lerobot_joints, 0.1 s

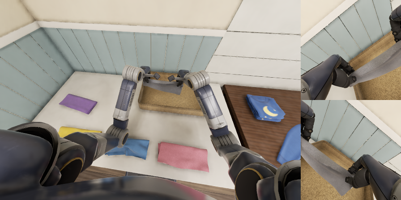R joints 24 40 -48 99 12 -77 29, 587 -107 195, 23 7 -97, 97 8 23, 5, tips 15 31 126, 21 51 126, 4 51 126, -13 48 122, -28 49 109. L joints -10 31 -3 98 -2 -79 10, 589 90 197, 23 -9 -97, -97 6 -24, 5, tips 16 -33 125, 21 -54 127, 4 -52 127, -13 -48 122, -27 -49 109. Torso joints 611. Base. Head 8 55. Camera 106 4 661, 57 8 -82, 14 -99 0
{"right_j1.pos": 24.0, "right_j2.pos": 40.3, "right_j3.pos": -48.3, "right_j4.pos": 99.0, "right_j5.pos": 11.9, "right_j6.pos": -77.4, "right_j7.pos": 29.1, "right_grip.pos": 5, "right_thumb_x.pos": 15.1, "right_thumb_y.pos": 31.2, "right_thumb_z.pos": 125.7, "right_index_x.pos": 21.4, "right_index_y.pos": 50.8, "right_index_z.pos": 125.8, "right_middle_x.pos": 3.8, "right_middle_y.pos": 51.1, "right_middle_z.pos": 126.4, "right_ring_x.pos": -12.8, "right_ring_y.pos": 47.6, "right_ring_z.pos": 122.2, "right_little_x.pos": -27.8, "right_little_y.pos": 48.8, "right_little_z.pos": 109.5, "left_j1.pos": -9.9, "left_j2.pos": 31.3, "left_j3.pos": -3.1, "left_j4.pos": 98.3, "left_j5.pos": -2.3, "left_j6.pos": -78.6, "left_j7.pos": 9.8, "left_grip.pos": 5, "left_thumb_x.pos": 15.5, "left_thumb_y.pos": -33.0, "left_thumb_z.pos": 125.4, "left_index_x.pos": 21.3, "left_index_y.pos": -53.5, "left_index_z.pos": 126.5, "left_middle_x.pos": 3.7, "left_middle_y.pos": -52.0, "left_middle_z.pos": 127.0, "left_ring_x.pos": -12.5, "left_ring_y.pos": -48.1, "left_ring_z.pos": 122.0, "left_little_x.pos": -27.2, "left_little_y.pos": -49.1, "left_little_z.pos": 109.0, "t1.pos": 611.1, "forward.pos": 0.0, "left.pos": 0.0, "turn_left.pos": 0.0, "pan.pos": 7.9, "tilt.pos": 54.9}

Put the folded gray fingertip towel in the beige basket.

{"right_j1.pos": 23.7, "right_j2.pos": 40.5, "right_j3.pos": -48.3, "right_j4.pos": 98.9, "right_j5.pos": 11.7, "right_j6.pos": -77.5, "right_j7.pos": 29.3, "right_grip.pos": 0, "right_thumb_x.pos": 16.2, "right_thumb_y.pos": 52.8, "right_thumb_z.pos": 118.8, "right_index_x.pos": 19.9, "right_index_y.pos": 39.5, "right_index_z.pos": 121.7, "right_middle_x.pos": 4.3, "right_middle_y.pos": 44.8, "right_middle_z.pos": 123.9, "right_ring_x.pos": -12.7, "right_ring_y.pos": 48.0, "right_ring_z.pos": 122.0, "right_little_x.pos": -27.7, "right_little_y.pos": 49.3, "right_little_z.pos": 109.1, "left_j1.pos": -9.6, "left_j2.pos": 31.1, "left_j3.pos": -2.9, "left_j4.pos": 98.4, "left_j5.pos": -2.0, "left_j6.pos": -78.5, "left_j7.pos": 9.5, "left_grip.pos": 0, "left_thumb_x.pos": 16.8, "left_thumb_y.pos": -53.5, "left_thumb_z.pos": 118.6, "left_index_x.pos": 19.9, "left_index_y.pos": -42.8, "left_index_z.pos": 122.5, "left_middle_x.pos": 4.5, "left_middle_y.pos": -44.4, "left_middle_z.pos": 123.8, "left_ring_x.pos": -12.2, "left_ring_y.pos": -47.0, "left_ring_z.pos": 121.3, "left_little_x.pos": -27.2, "left_little_y.pos": -49.7, "left_little_z.pos": 109.0, "t1.pos": 611.1, "forward.pos": -0.1, "left.pos": -24.1, "turn_left.pos": 0.1, "pan.pos": 8.0, "tilt.pos": 54.8}
